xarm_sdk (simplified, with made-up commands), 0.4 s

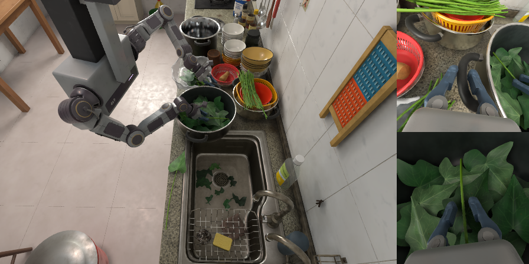R 426 140 55, 62 33 -71, 47 -88 0, 22. L 416 340 112, 81 -12 -57, -15 -99 0, 18. Base. Camera 610 -577 977, -17 54 -82, 95 30 0
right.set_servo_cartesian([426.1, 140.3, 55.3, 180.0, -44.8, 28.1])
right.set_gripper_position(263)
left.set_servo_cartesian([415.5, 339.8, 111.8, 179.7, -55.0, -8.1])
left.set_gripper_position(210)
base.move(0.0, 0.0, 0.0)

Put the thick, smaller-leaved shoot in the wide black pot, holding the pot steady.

right.set_servo_cartesian([424.4, 138.6, 65.2, 179.9, -45.3, 28.2])
right.set_gripper_position(303)
left.set_servo_cartesian([415.1, 339.2, 111.8, 179.7, -55.0, -8.9])
left.set_gripper_position(106)
base.move(0.2, 0.0, 0.0)
